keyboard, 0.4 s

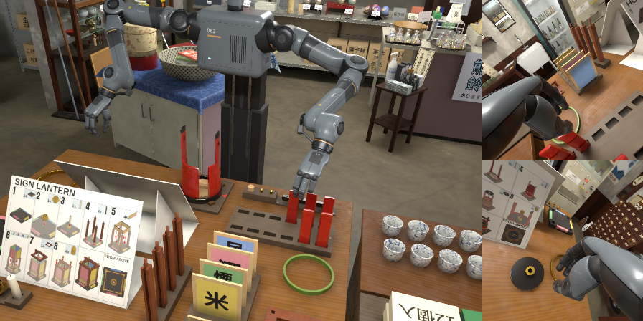R -519 730 1404, 0 100 0, -65 0 -76, 17, tips 17 30 123, 25 64 125, 6 63 125, -13 40 67. L 210 720 1025, -12 99 -2, 42 7 91, 22, tips 17 -28 124, 25 -66 125, 6 -66 124, -13 -40 67. Base. Camera 938, 2 51 86, 100 -4 0

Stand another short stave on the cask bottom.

L> d25 f32 s10 i1 q7
